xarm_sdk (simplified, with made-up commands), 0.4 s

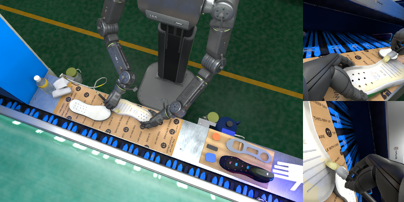R 466 -201 71, 23 -53 -81, 97 14 19, 10, tips 14 24 105, 18 48 105, 3 45 105, -10 41 101, -23 42 92. L 449 3 26, -13 -75 -65, -98 18 -1, 69, tips 14 2 105, 18 -80 106, 3 -81 105, -10 -80 102, -23 -79 90. Base. Camera 781 188 1252, -33 -14 -93, -34 94 -2
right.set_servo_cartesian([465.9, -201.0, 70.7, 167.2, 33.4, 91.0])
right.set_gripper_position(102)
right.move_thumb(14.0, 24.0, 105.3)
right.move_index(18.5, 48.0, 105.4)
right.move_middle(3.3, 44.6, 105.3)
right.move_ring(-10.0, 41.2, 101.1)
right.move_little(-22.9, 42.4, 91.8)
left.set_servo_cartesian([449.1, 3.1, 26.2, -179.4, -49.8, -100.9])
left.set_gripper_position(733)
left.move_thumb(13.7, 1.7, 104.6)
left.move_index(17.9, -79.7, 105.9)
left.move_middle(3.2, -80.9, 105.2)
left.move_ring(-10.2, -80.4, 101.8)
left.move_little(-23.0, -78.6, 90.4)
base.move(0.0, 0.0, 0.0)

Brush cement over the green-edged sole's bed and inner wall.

right.set_servo_cartesian([463.3, -189.7, 69.8, 166.8, 32.6, 89.8])
right.set_gripper_position(0)
right.move_thumb(9.5, 47.3, 97.1)
right.move_index(17.4, 36.4, 101.0)
right.move_middle(3.3, 40.2, 103.0)
right.move_ring(-9.1, 35.5, 98.2)
right.move_little(-22.2, 42.5, 91.0)
left.set_servo_cartesian([449.2, 3.0, 25.4, -179.9, -49.9, -100.7])
left.set_gripper_position(576)
left.move_thumb(13.2, -12.8, 105.5)
left.move_index(17.5, -71.9, 106.8)
left.move_middle(3.2, -76.2, 105.2)
left.move_ring(-9.8, -77.9, 102.0)
left.move_little(-26.2, -79.1, 90.7)
